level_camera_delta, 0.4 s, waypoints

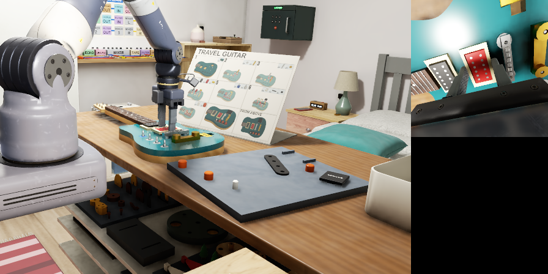R -106 297 1199, 0 100 1, 61 1 -79, 46. Base. Camera 354, 1 26 97, 100 -4 0

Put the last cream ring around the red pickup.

R500506500500500500493
